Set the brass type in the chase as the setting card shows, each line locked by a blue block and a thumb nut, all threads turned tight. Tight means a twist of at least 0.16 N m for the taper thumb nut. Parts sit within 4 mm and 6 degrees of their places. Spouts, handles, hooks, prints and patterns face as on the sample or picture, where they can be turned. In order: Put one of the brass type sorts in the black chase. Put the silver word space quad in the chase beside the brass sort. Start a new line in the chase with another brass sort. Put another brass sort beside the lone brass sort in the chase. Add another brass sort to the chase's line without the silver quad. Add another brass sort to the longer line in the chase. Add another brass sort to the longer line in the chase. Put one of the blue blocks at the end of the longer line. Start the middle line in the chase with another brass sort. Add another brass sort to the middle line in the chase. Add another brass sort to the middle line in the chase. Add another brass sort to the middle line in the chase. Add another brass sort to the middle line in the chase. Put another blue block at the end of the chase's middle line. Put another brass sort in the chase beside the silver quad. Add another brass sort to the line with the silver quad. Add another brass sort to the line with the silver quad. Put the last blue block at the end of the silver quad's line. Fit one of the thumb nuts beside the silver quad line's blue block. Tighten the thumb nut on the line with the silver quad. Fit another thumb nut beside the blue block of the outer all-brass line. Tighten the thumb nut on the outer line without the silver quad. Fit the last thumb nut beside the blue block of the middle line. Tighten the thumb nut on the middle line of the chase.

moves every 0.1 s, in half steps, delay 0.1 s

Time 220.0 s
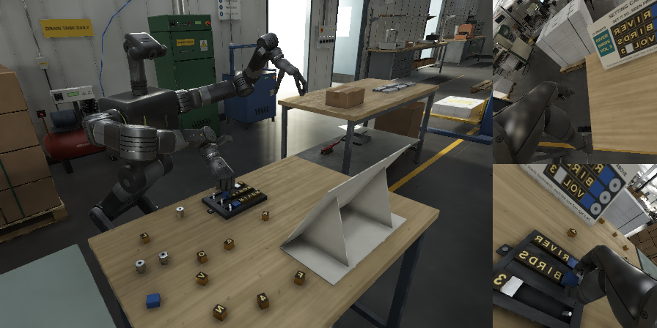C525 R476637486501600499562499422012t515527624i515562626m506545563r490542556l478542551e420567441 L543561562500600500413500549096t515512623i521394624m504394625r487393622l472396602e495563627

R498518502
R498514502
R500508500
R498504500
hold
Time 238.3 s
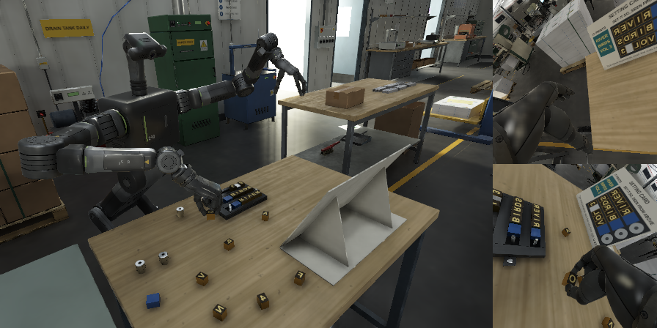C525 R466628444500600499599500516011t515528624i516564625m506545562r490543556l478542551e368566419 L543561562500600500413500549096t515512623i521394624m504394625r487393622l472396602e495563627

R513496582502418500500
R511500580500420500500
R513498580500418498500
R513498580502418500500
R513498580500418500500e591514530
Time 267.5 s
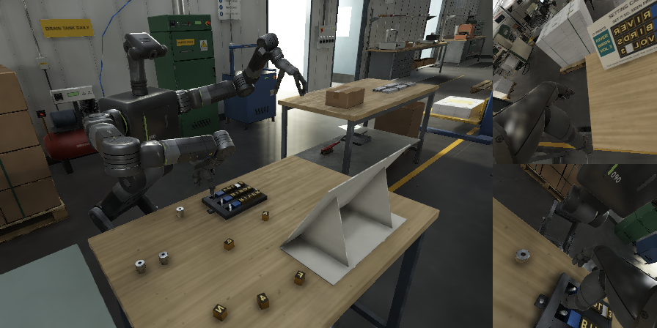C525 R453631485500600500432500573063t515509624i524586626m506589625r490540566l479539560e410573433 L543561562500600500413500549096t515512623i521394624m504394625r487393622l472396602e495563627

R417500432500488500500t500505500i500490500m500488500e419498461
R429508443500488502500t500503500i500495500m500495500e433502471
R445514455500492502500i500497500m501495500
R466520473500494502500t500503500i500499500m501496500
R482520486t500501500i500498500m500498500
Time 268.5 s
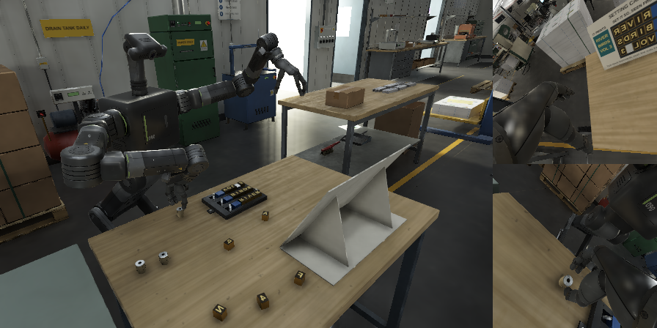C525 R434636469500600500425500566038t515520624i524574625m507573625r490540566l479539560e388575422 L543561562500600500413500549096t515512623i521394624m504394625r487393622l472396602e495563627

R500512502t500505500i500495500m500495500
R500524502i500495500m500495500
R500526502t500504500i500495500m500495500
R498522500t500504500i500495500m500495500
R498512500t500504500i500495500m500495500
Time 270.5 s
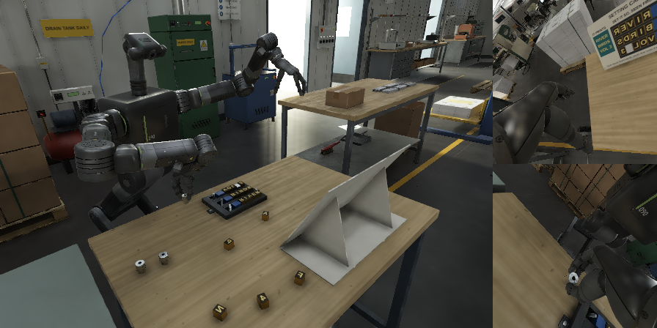C525 R443629476500600500415500552017t515530624i524562625m506563625r490541557l478541552e402571428 L543561562500600500413500549096t515512623i521394624m504394625r487393622l472396602e495563627

R585492572498454500500e621498580
R577500567498458500500e603500582
R559502553500468498500r500501499e577492571
R535510533500478498500e549488551
R516514514500488498500e525492528
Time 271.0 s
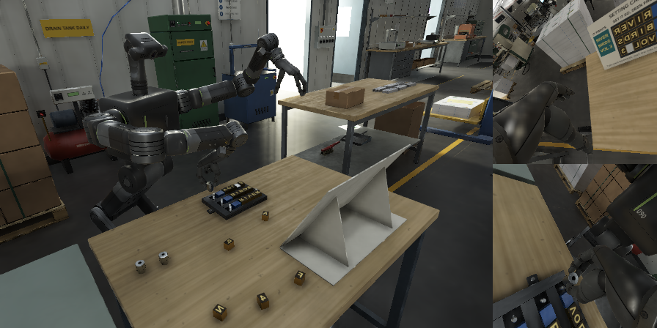C525 R462629492500600500402500522017t515530624i524562625m506563625r490542556l478541551e426570446 L543561562500600500413500549096t515512623i521394624m504394625r487393622l472396602e495563627

R506508504e510498512
R500502500e506498506
Re502500502
hold
hold
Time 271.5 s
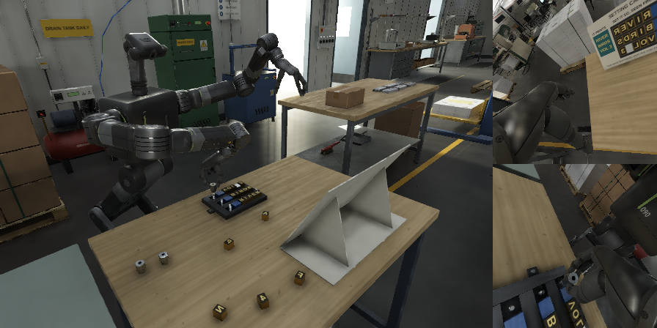C525 R463631492500600500402500520017t515530624i524562625m506563625r490542556l478541551e427569448 L543561562500600500413500549096t515512623i521394624m504394625r487393622l472396602e495563627

R496502500
R496504500
R496506498
R498506498
R498504500
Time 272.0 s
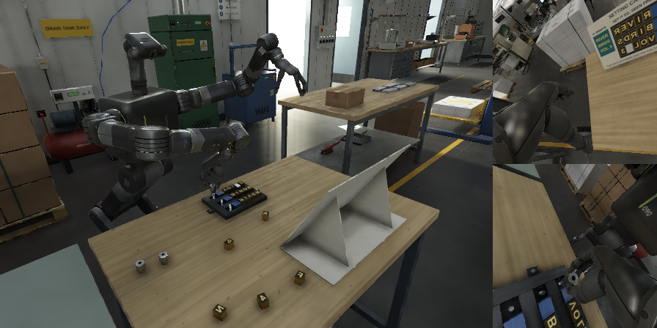C525 R462632492500600500402500520017t515530624i524562625m506563625r490542556l478541551e427570448 L543561562500600500413500549096t515512623i521394624m504394625r487393622l472396602e494563627

R498502500
R498502500
R498502500
R496502500
R496502498
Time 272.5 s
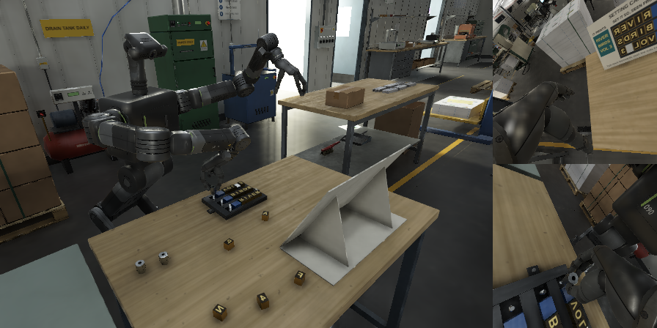C525 R462634492500600500402500520017t515530624i524562625m506563625r490542556l478541551e427571448 L543561562500600500413500549096t515512623i521394624m504394625r487393622l472396602e494563627

R498504498
R498506500
R498508500
R496508500
R496510500
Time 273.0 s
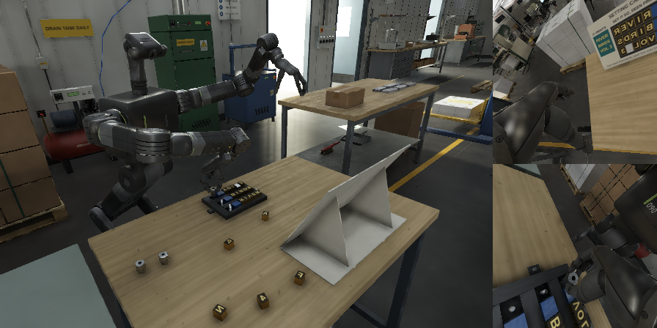C525 R462636492500600500402500520017t515530624i524562625m506563625r490542556l478541551e427572448 L543561562500600500413500549096t515512623i521394624m504394625r487393622l472396602e494563627

R498510500
R498508498
R498506500
hold
R496502500
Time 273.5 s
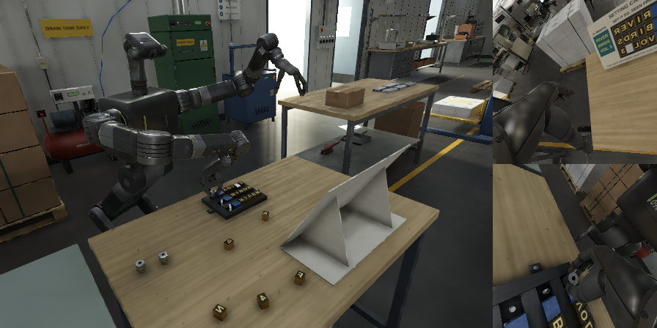C525 R462639492500600500402500520017t515530624i524562625m506563625r490542556l478541551e427574448 L543561562500600500413500549096t515512623i521394624m504394625r487393622l472396602e494563627

hold
hold
hold
Re504486504
Re508466510
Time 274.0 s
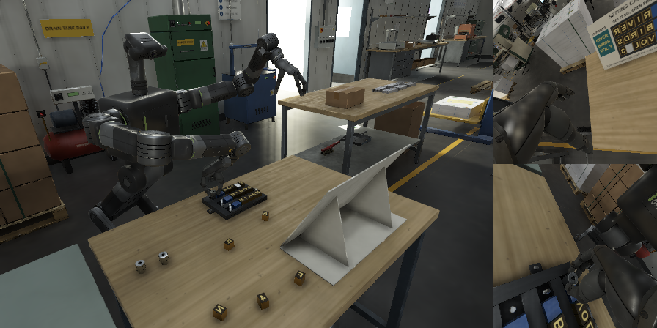C525 R462639492500600500402500520017t515529624i524562625m506562625r490542556l478541551e427574448 L543561562500600500413500549096t515512623i521394624m504394625r487393622l472396602e494563627

Re508452514
Re508454516
Re508462516
hold
hold
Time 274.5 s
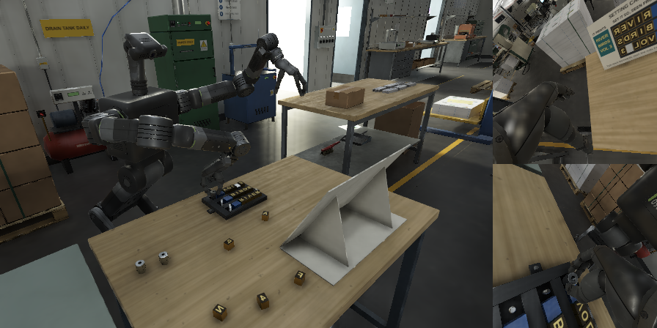C525 R462639492500600500402500520017t515529624i524562625m506562625r490542556l478541551e429563451 L543561562500600500413500549096t515512623i521394624m504394625r487393622l472396602e495563627

R498498500
hold
hold
R498496498500528500500t502520494i498490497m500492497e490498488
R498496498500558500500t502521493i498489496
R498496498500582498500t502522493i497488496m500491497e463502455
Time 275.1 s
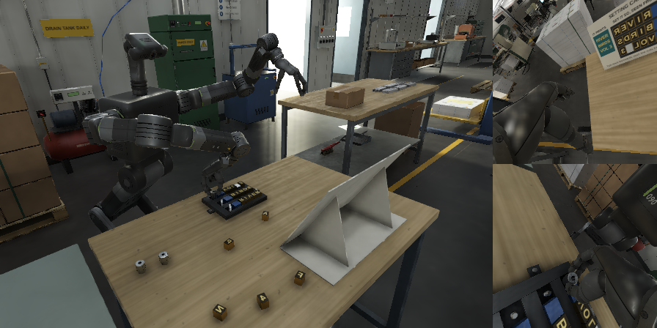C525 R462639492500600500408500539017t515530624i524562625m506562625r490542556l478541551e427563449 L543561562500600500413500549096t515512623i521394624m504394625r487393622l472396602e495563627

R498496498500598498500e447494445
R498496498502604500500
R498496500502604500500t503521493m500490496e427508437
R498496500500604498500
R498496500500606498500e425476455
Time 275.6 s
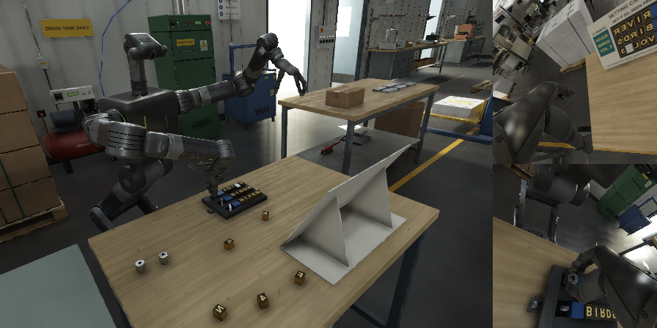C525 R462639492500600500468500595017t515530624i523562625m506562625r490542556l478541551e414563436 L543561562500600500413500549096t515512623i521394624m504394625r487393622l472396602e495563627

R498498498500604500500e435474467
R498496500500598500500
R498496500500572498500
R498496500500542498500
R498496500500528500500
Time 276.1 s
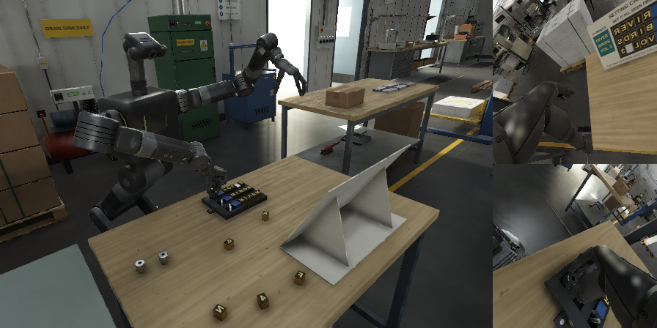C525 R462639492500600500547500588017t515530624i523562625m506562625r490542556l478541551e399555429 L543561562500600500413500549096t515512623i521394624m504394625r487393622l472396602e494563628

R498496500500526500500
R500496500500526500500
R498496500500524500500e517444534
R498498500498524500500e523436544
R500498498498526500500e521448540
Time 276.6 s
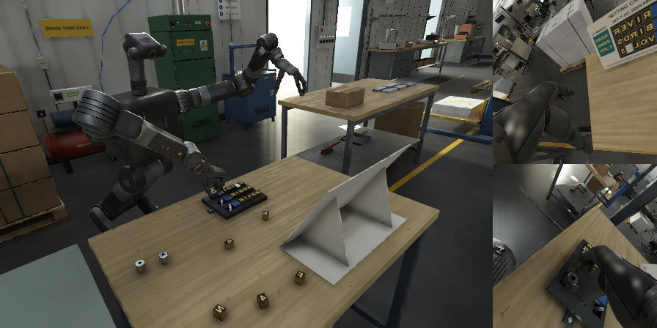C525 R462639492500600500566500575017t515530624i523562625m506562625r490542556l478541551e400543434 L543561562500600500413500549096t515512623i521394624m504394625r487393622l472396602e495563627

R498496498500524500500e510470524
R496496500500520500500e500490506
R496498502500518502500
R498498500500518500500
R498496500500518500500
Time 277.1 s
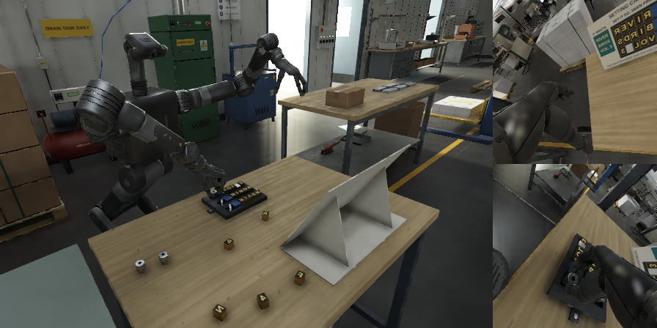C525 R462639492499600499579501561017t515530624i523562625m506561625r490542556l478541551e402538438 L543561562500600500413500549096t515512623i521394624m504394625r487393622l472396602e495563627

R498496500500518500500
R498498500500518500500
R498496500500518498500
R498496500500516500500
R498498500500516500500t501522492i499488496
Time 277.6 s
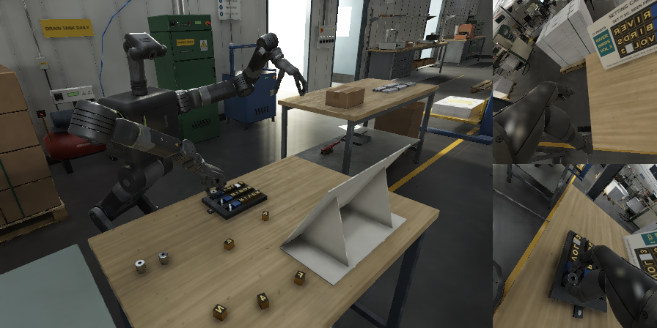C525 R462639492500600499588500547017t515530624i523562625m506561625r490542556l478541551e397548431 L543561562500600500413500549096t515512623i521394624m504394625r487393622l472396602e495563627

R498496500500518500500
R498496500500518500500
R498498500500532500500
R498498498500566500500e522536500 Le500502500
R498496498500594500500
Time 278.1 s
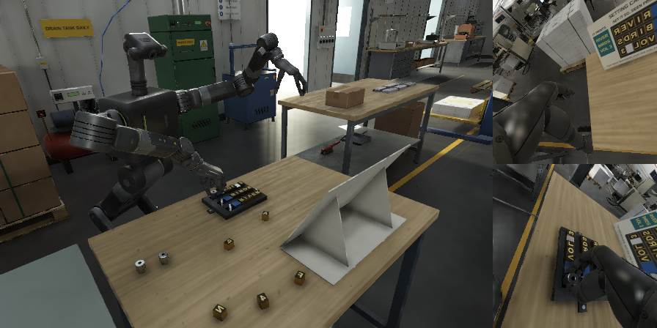C525 R462639492499600500599501515016t514530624i524561625m506562625r490542556l478541551e399556429 L543561562500600500413500549096t515512623i521394624m504394625r487393622l472396602e495563627

R498496500500604500500e573526535
R498496500498606500500t504522493
R498496498498606500500e587516560
R498496498498606500500
R498496498498606500500e573512567
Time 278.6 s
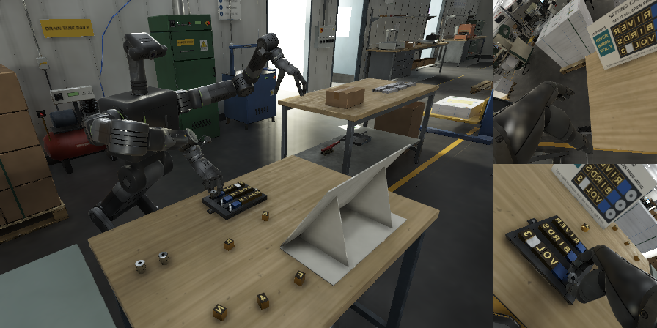C525 R462639492500600501575501434016t514530624i524561625m506562625r490542556l478541551e415562438 L543561562500600500413500549096t515512623i521394624m504394625r487393622l472396602e494563628

R498496498500598500500e557506559
R498496500500584502500e543488553
R498496500500562502500
R498496498498530500500
R498496498500508500500
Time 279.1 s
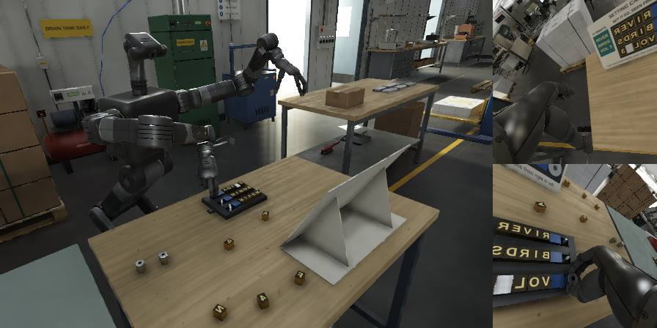C525 R462639492500600500511500401016t514530624i524561625m506562625r490542556l478541551e429563452 L543561562500600500413500549096t515512623i521394624m504394625r487393622l472396602e494562627

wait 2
Rt503512497i498493498m500494498
Rt500501500i500499500m500499500
Rt500499500i500501500m500501500
R498496500500496500500t500499500i500502500m500502500
R498498500500472500500t500499500i500502500m500502500e492482494
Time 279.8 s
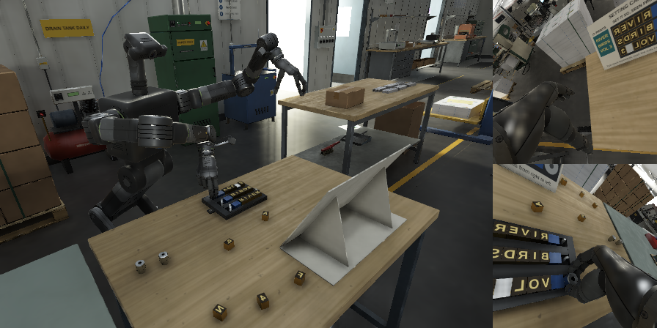C525 R462639492500600500511500401020t514528625i524563625m506563626r490542556l478541551e429563452 L543561562500600500413500549096t515512623i521394624m504394625r487393622l472396602e494562628

R498498500500442500500t500498500i500503500m500502500
R496498498500414500500t501495499i500506500m500507499r500498502l500499502
R496500498502398500500m500506499r500498506l500499503e445476447
R496498500502392500500t501498500m500504500l501497504
R496498500500390500500l501499505e421478439
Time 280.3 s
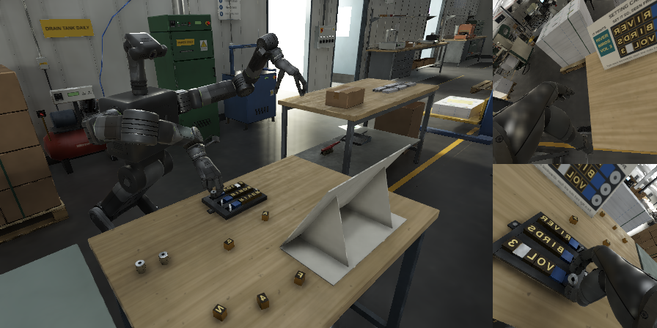C525 R463639492499600500571501430031t514523624i524569625m506570625r490540560l478540554e421558444 L543561562500600500413500549096t515512623i521394624m504394625r487393622l472396602e494563628

R496498500500388500500m500499500r500500502
R496498500502388500500m500499500r500500502l500500503e413478450
R498498500502392498500r500500502
R498498500502400498500r500500502l500500502e460448497
R498498500502428500500r500500502
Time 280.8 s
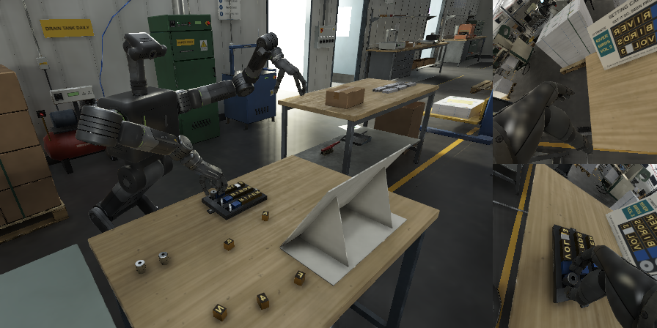C525 R462639492499600499597501523031t515523625i524570625m506570625r490540564l478539559e401551431 L543561562500600500413500549096t515512623i521394624m504394625r487393622l472396602e494562628

R502494498502460500500
R500496500502478500500
R498498498500484500500
R498500498500484500500
R498498500500482500500e516470526
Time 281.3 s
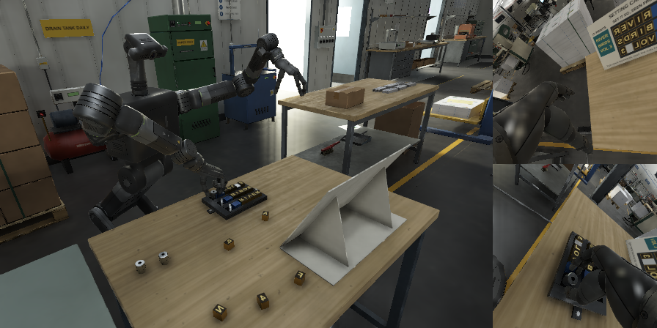C525 R462639492499600499583501556031t515523625i524570625m506570625r490540566l478539560e401538438 L543561562500600500413500549096t515512623i521394624m504394625r487393622l472396602e495563627

R498498500500482500500e512478520
R498498500500484500500e508490510
R500500500500484498500e496518486
R500500500500482498500e483548462
R496500498500482500500
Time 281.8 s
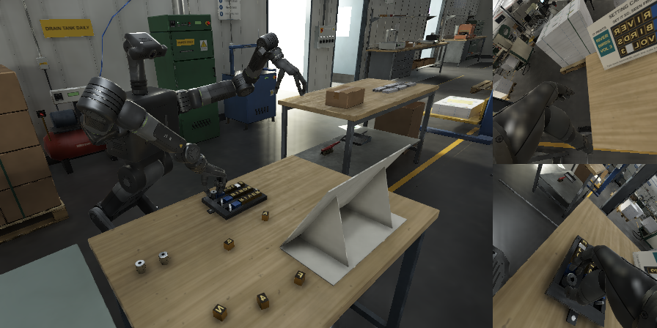C525 R463639492500600499574500567031t515523625i524570625m506570625r490540566l478539560e402537439 L543561562500600500413500549096t515512623i521394624m504394625r487393622l472396602e494562628

R496496498500482500500
R496498500500472500500
R496498500500452500500
R496498498500436500500
R498498498500426500500
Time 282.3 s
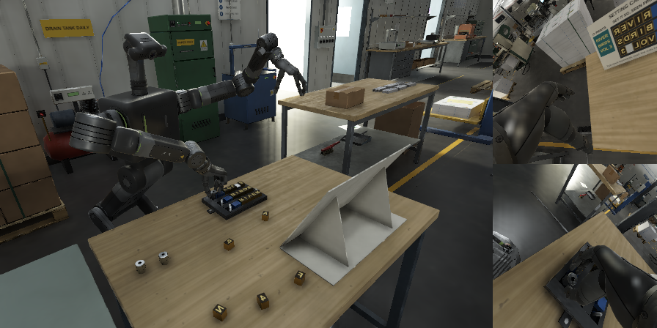C525 R462639492500600499551501586031t515523625i524570625m506570625r490540566l478539560e397555428 L543561562500600500413500549096t515512623i521394624m504394625r487393622l472396602e494563628

R498498500500408500500
R498498500500396500500e562544527
R498500500502390500500
R498498502500388500500e581516553
R498498500500388500500
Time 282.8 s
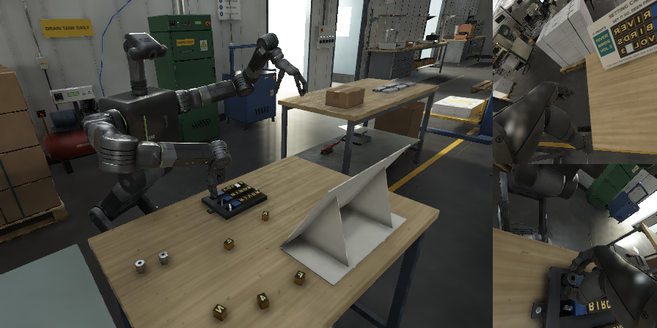C525 R462639492500600500464500593031t515523625i524570625m506570625r490540566l478539560e408571432 L543561562500600500413500549096t515512623i521394624m504394625r487393622l472396602e494563628

R498498500498388498500e577500565
R496502498498388498500
R498500498498390500500e557486563
R498498498498390500500
R498498498496392498500
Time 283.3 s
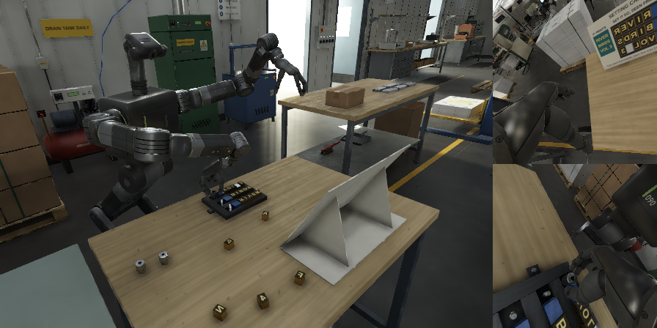C525 R462639493500600502402500518031t515523625i524570625m506570625r490540566l478539560e426571447 L543561562500600500413500549096t515512623i521394624m504394625r487393622l472396602e494563628

R498498496496406498500e525484536
R498498496498430500500
R498498498500464500500
hold
hold
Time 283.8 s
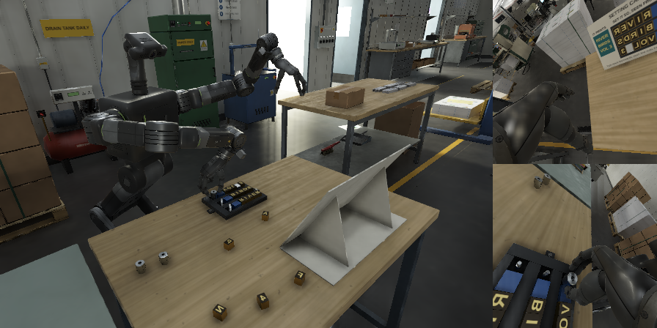C525 R462639492500600501410500457031t515523625i524570625m506570625r490540566l478539560e432568455 L543561562500600500413500549096t515512623i521394624m504394625r487393622l472396602e494562628

R498498498498500500500
Rt500502500i500498500m500498500
Rt500506500i500495500m500495500
R496500500i500495500m500495500
R496502498498500498500t500505500i500494500m500495500
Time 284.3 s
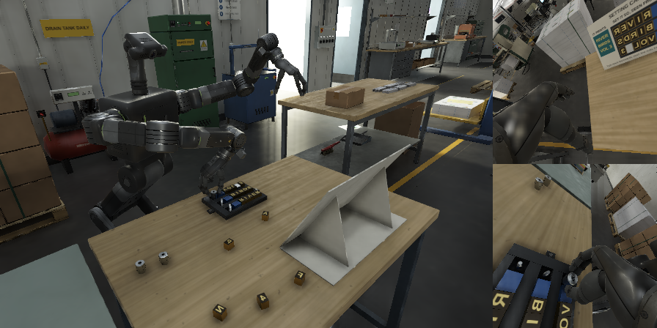C525 R462639492500600500410500457024t515527625i524566626m506566626r490540566l478539560e432568455 L543561562500600500413500549096t515512623i521394624m504394625r487393622l472396602e494562628

R498500498t500500499i500494500m500495500
Ri500494500m500494500
Rt501504499i499498499m500498499
Rt501513497i499495498m500495497r500500499l501500498
Rt502522494i498492496m500492495r500500497
R498498500500522500500t503524492i498489496m499489495l501500497
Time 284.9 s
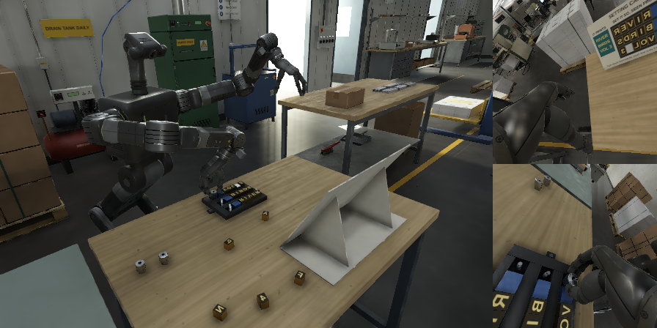C525 R462639492500600499410500457019t515528624i524562626m506563626r490540566l479539559e432568455 L543561562500600500413500549096t515512623i521394624m504394625r487393622l472396602e494562628

R496498500500550500500r500500497e492508488
R496498500502578500500t503522493r500500497l501500497
R496498500502598500500r500500497e475512464
R496498500500608500500r500500497l500500498
R496498500500610500500r500501497l500500498e455508447
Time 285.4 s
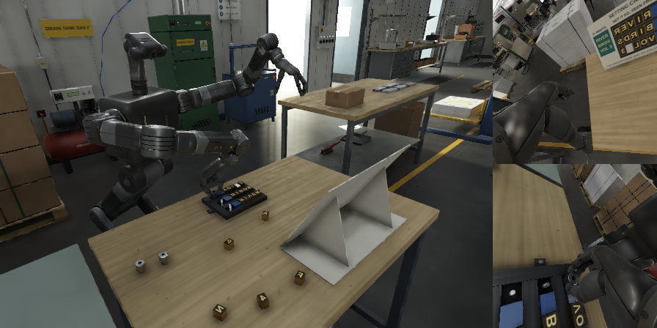C525 R462639492500600500400500509017t515530624i524562625m505563625r490540561l479539555e429571450 L543561562500600500413500549096t515512623i521394624m504394625r487393622l472396602e494563628

R498498500500610500500
R498498500500608500500t501521492r500501498l500501498e437500441
R498498500500610498500
R498498500500610498500e421488443
R498498498500610498500t501521493r499501499l500501499
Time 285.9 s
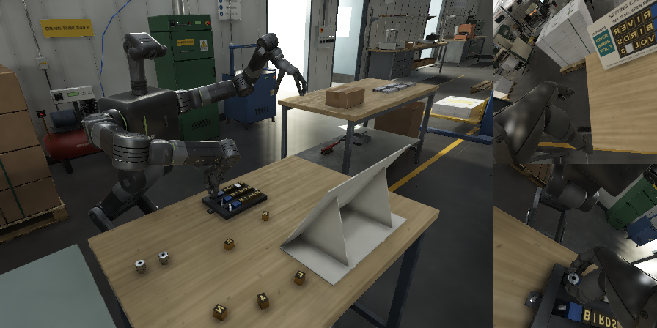C525 R462639492499600499456501590017t515530624i524562625m505562625r490541557l479540552e413571435 L543561562500600500413500549096t515512623i521394624m504394625r487393622l472396602e494563628

R498498498500610500500e425464461
R500496500502596498500
R500498500500578498500r500501499l500501499e466450491
R500498498500566500500e488434506
R502498500500560500500
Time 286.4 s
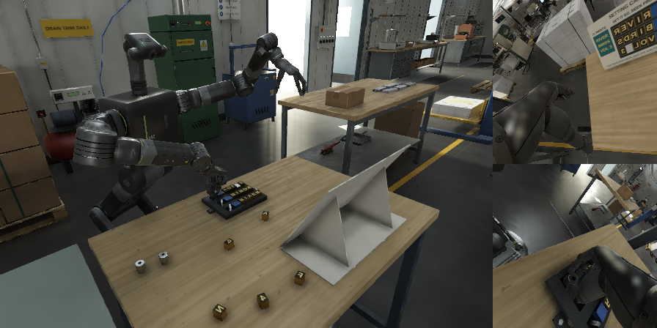C525 R462639492499600500544501590017t514530624i524562625m505563625r490542556l478541551e397562426 L543561562500600500413500549096t515512623i521394624m504394625r487393622l472396602e494563628

R500498500500548498500e517410536
R500496498500534498500
R500498498500530500500e515446530
R498498498500530502500
R498498500500530500500
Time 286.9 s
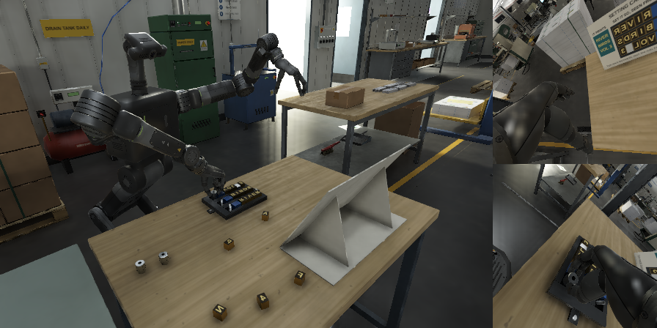C525 R462639492500600501576500565017t515530624i524561625m505562625r490543556l478542551e400542434 L543561562500600500413500549096t515512623i521394624m504394625r487393622l472396602e494563627

R500498498500530500500e477558464
R500498498500532500500e481564468
R498498498498552500500e487584470 Le500504498
R498498498498580500500
R500498496500598498500
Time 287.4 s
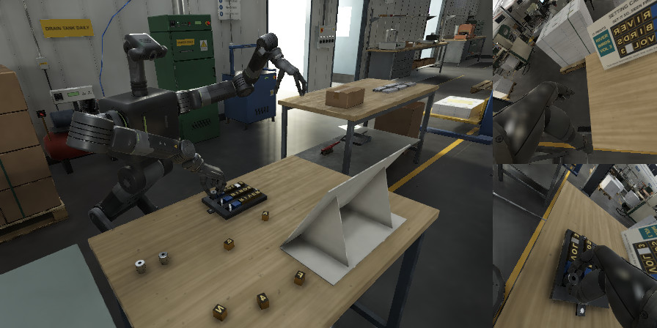C525 R462639492499600500593501536016t514530624i524561625m505563625r490543556l478542551e395557427 L543561562500600500413500549096t515512623i521394624m504394625r487393622l472396602e495563627

R500498498498606498500e571532529
R500496498498594500500
R498496498498566500500
R498496496500546500500
R498496496500538500500e532504523
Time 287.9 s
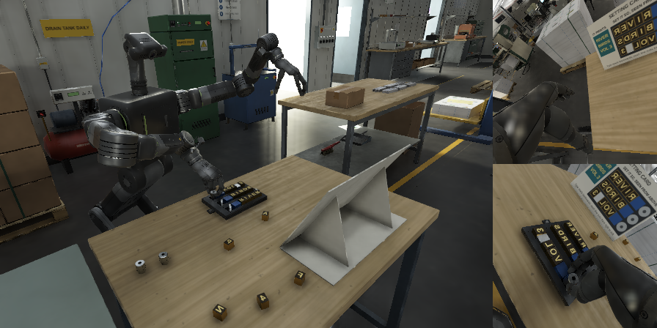C525 R462639492500600501590500457017t514530624i524561625m505562625r490543556l478542551e410567433 L543561562500600500413500549096t515512623i521394624m504394625r487393622l472396602e495563627

R498498496498536500500e535492529
R498498496498536500500e533488529
R498496496500554500500
R498498496500584502500e555506551
R498498498500594502500e561480565
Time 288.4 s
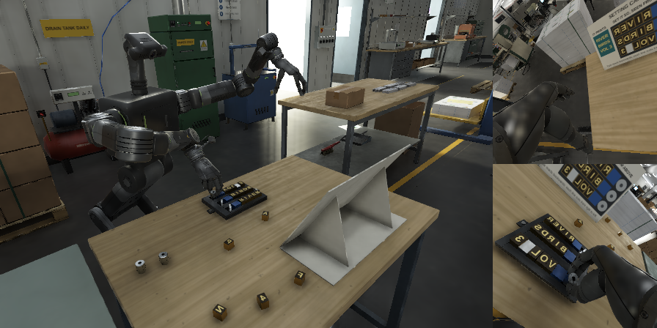C525 R462639492501600501567500425017t514530624i524561625m505562625r490543556l478542551e419568440 L543561562500600500413500549096t515512623i521394624m504394625r487393622l472396602e494563627

R496496498498586502500e547474555
R496496498498562500500
hold
R496496498500506500500
hold
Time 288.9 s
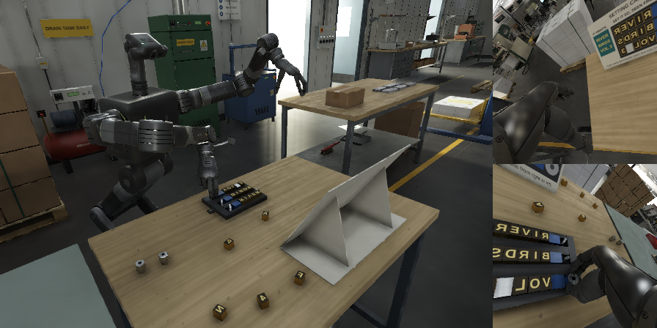C525 R463639492501600500511500401017t514530624i524561625m505562625r490543556l478542551e429566451 L543561562500600500413500549096t515512623i521394624m504394625r487393622l472396602e495563627

hold
Rt500511497i499494498m501495498
R496494498500500500500t500499500i500499500m500499500
Ri500501500m500501500
R498498498500496500500t500499500i500502500m499502500
R498498500500470500500t500499500i500502500m500502500e490484490
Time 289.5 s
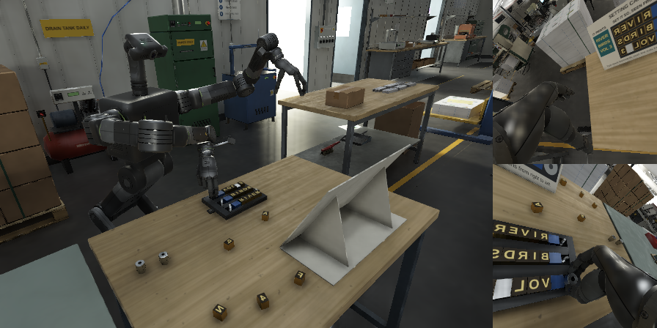C525 R462639492501600500510500400020t514527624i524562625m505563626r490543556l478542551e429566451 L543561562500600500413500549096t515512623i521394624m504394625r487393622l472396602e495563627

R498498500500440500500t500498500i500503500m500503500
R496498498500414500500t500495500i500506500m500505500r500500503l500498503e461468461
R496500498502398500500t500497500m501505500r500499504l500499503
R498498500502390500500t501499500r500498507l501498506e427474437
R498498500500390500500l501500504
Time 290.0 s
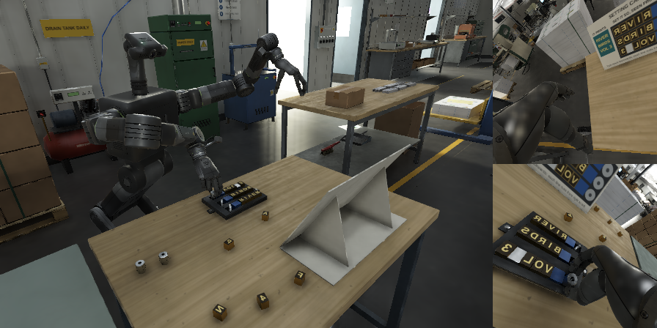C525 R463639492500600500564500423030t514523624i524568625m505569626r490542558l478541553e421560443 L543561562500600500413500549096t515512623i521394624m504394625r487393622l472396602e494563627

R498498500500390500500i499501500r500500504l500500503e413480442
R498498500502390498500r500500502l500500502
R496498500502392500500r500500502e427466467
R496498498502398500500e460440499
R500496500502428498500r500500502l501500501
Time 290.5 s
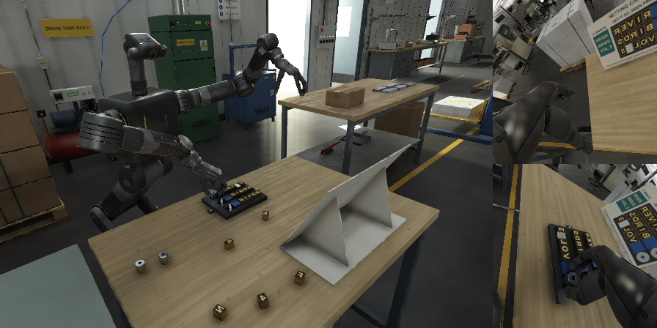C525 R462639492499600500597501524031t515524624i523570625m506570626r490541565l478540558e398550430 L543561562500600500413500549096t515512623i521394624m504394625r487393622l472396602e494563627

R502496500502462498500
R502496500502478500500l500499501
R498498498502482500500l500499501
R498498500500482500500
R498498500500484500500
